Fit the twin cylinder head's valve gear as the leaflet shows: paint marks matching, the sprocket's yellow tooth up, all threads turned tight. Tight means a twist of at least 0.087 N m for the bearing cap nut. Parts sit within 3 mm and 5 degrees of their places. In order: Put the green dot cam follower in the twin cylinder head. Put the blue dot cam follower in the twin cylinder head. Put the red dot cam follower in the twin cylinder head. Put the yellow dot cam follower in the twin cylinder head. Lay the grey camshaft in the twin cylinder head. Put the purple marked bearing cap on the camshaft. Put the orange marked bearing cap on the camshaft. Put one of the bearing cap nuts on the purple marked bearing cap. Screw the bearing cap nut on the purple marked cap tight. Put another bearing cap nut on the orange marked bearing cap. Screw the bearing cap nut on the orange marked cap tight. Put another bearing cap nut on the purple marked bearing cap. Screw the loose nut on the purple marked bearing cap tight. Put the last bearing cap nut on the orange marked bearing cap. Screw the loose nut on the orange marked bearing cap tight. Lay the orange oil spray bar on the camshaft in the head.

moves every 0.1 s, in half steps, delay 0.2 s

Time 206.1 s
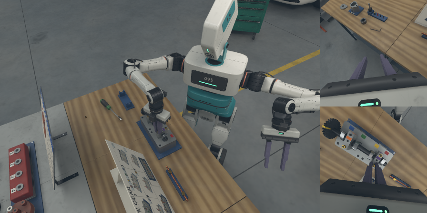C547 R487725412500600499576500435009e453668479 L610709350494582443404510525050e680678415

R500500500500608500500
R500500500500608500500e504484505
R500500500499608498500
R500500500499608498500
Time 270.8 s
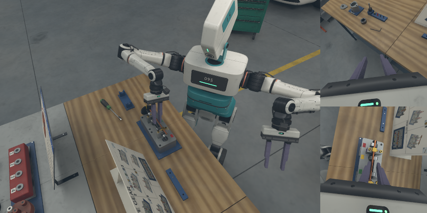C547 R485724427495591460414476455022e442665514 L610709350494582443404510525050e680678415

R499500503497508531500
R499500503496508534500
R501500502494510536500e545452434
R501500502494510536500
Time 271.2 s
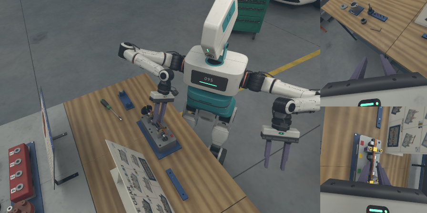C547 R485724428474587458419457460026e445659505 L610709350494582443404510525050e680678415

R499500503496510536500
R499500503496508536500
R499502503498508533500
R501502502498508529500e564482437
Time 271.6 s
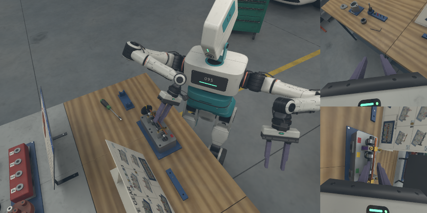C547 R485724428448574458432434468026e457650489 L610709350494582443404510525050e680678415

R501500502497506525500e567476451
R501498502497504520500e564474465
R500500500498504511500
hold
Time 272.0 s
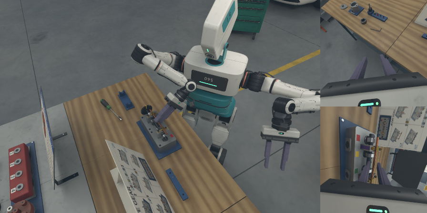C547 R485724429430559460447419473026e471645475 L610709350494582443404510525050e680678415

hold
hold
R501500502502498499474
hold
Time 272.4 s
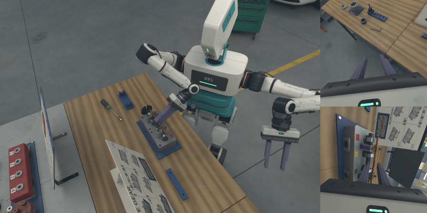C547 R485724429427555460451417474026e476643472 L610709350494582443404510525050e680678415

R500500500500500500500
hold
hold
hold
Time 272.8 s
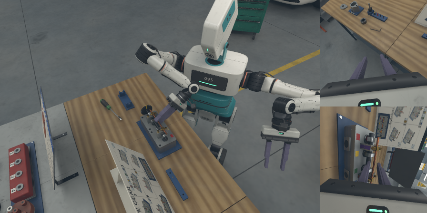C547 R485724429427555460451417474026e476643473 L610709350494582443404510525050e680678415

hold
R500500500
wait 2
R500484500
R498466501
R495446498
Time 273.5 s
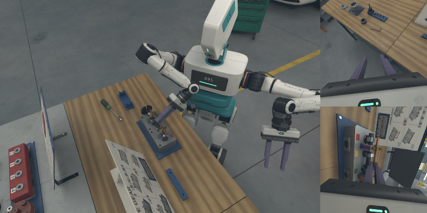C547 R485724429427555460451417474007e476643472 L610709350494582443404509525050e680678415

R492438495502500495500e479474553
R492458497513500478500
R497486497523500459500
R497498497527500451500
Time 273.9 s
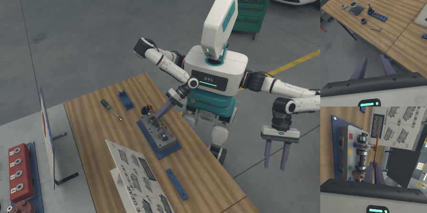C547 R484714428428557461450418473007e472638481 L610709350494582443404509525050e680678415

R499500498527500451500
R500500500527500451500
R497502499528500451500
R497504499528500451500
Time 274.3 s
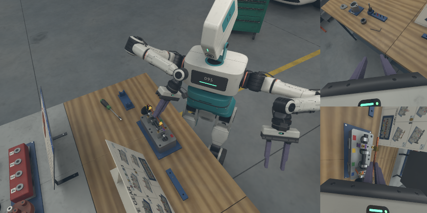C547 R483712428453585475425447460007e458644493 L610709350493582443404509525050e680678415

R500504500527500451500
R503504501527500451500
R503506501527500451500
R503516501527500451500
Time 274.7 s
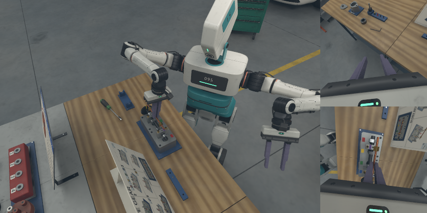C547 R483712428490599495413489453007e451654495 L610709350494582443404509525050e680678415

R503524501528500451500e494542472
R506528504528500451500
R510528505526500456500
R508518503515500473500
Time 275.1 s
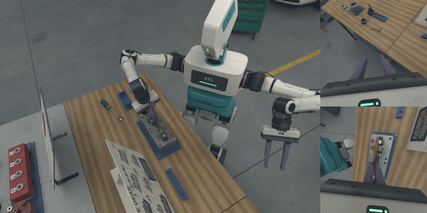C547 R484716428529594515417533455007e448663491 L610709350494582443404510525050e680678415

hold
hold
hold
R497506499
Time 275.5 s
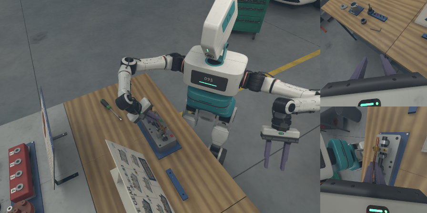C547 R485720429550583526427556461007e448670486 L610709350494582443404510525050e680678415

R497510499500498500500
R498516501
R500518500
R500512500
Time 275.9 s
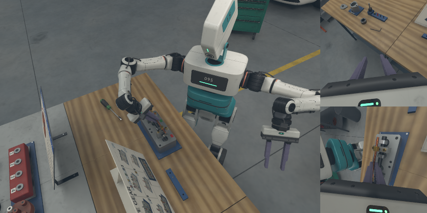C547 R485721429549583526427556460007e448671486 L610709350494582443404510525050e680678415

hold
hold
hold
R500506500
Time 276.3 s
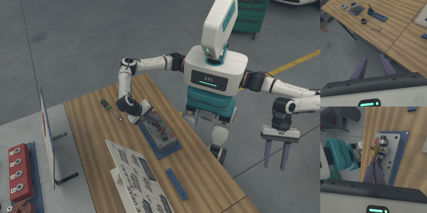C547 R485723429549583527427556460007e447672486 L610709350494582443404509525050e680678415

R500512500
hold
hold
R500504500500500500512
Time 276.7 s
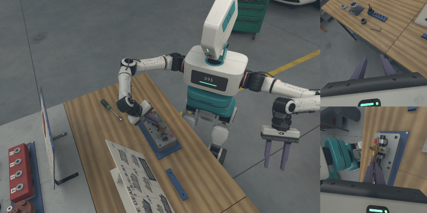C547 R485724429549583526427556460007e447672486 L610709350494582443404510525050e680678415

hold
hold
hold
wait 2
R500480500
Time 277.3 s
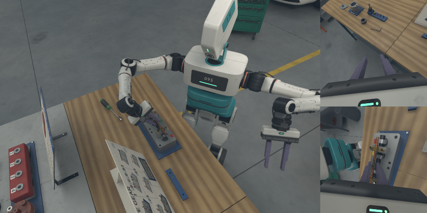C547 R485725429549583527427556460019e447673486 L610709350494582443404510525050e680678415

R500460500500500500540
R498444501500500500540
R491434504500500500540
R475430512e508468503
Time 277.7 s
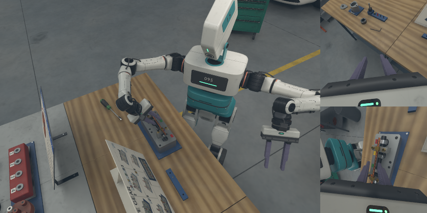C547 R485721429549583526427556460040e448671486 L610709350494582443404510525050e680678415

R460434519e506468511
R448446526e506460521
R442460528e517438521
R447470524e526430518
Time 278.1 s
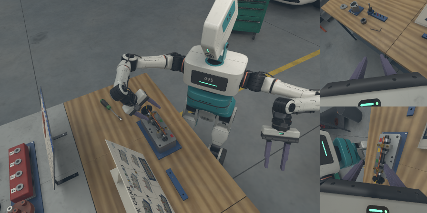C547 R480706432549583526427556460080e449665487 L610709350494582443404509525050e680678415

R457476521e530438506
R473486512e524460502
hold
R498500501
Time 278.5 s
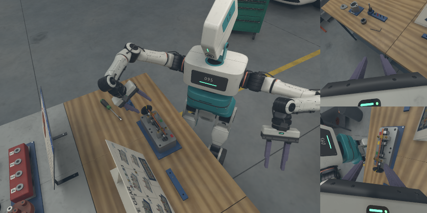C547 R468698437550583526427556460080e454651492 L610709350494582443404510525050e680678415

hold
hold
hold
hold
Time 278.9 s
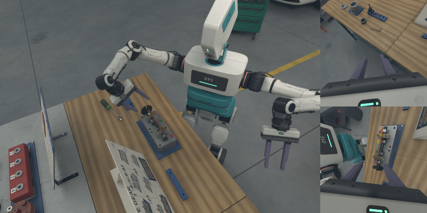C547 R467698438549583526427556460080e455649492 L610709350494582443404510525050e680678415

hold
hold
hold
hold
